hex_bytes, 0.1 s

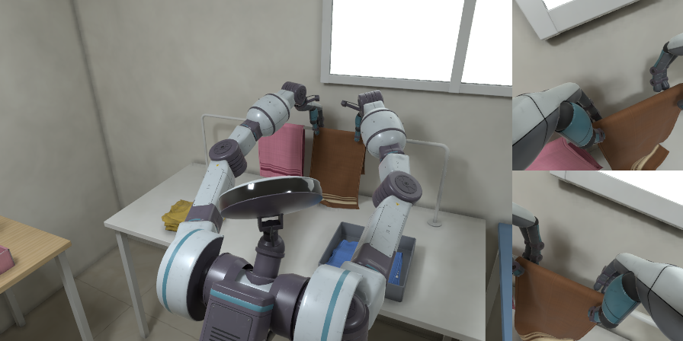R 425 645 1620, -12 97 22, 46 -14 88, 38, tips 22 29 153, 30 87 154, 6 87 155. L 257 647 1708, 22 98 -3, -46 7 -89, 10, tips 21 -43 154, 30 -75 156, 5 -72 156. Base. Camera 1816, -2 44 90, 100 4 0

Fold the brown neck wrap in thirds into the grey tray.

800800800800800800BEA8008218008007E68008007DF800800800800800800800FFF7FF7F27FF800800800800800800800800800
